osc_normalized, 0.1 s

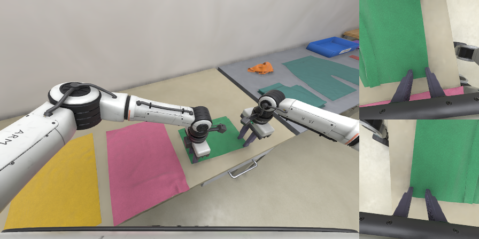R 480 -310 815, 0 0 -100, 95 30 -1, 34. L 400 -61 815, 0 0 -100, -95 -30 0, 34. Base. Head 0 50. Camera 147 0 1373, 64 0 -77, 0 -100 0

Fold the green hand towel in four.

[0.008, 0.000, 0.002, 0.000, 0.000, 0.000, 0.63, 0.006, -0.001, 0.000, 0.000, 0.000, 0.000, 0.62, 0.000, 0.000, 0.000, 0.000, 0.000]
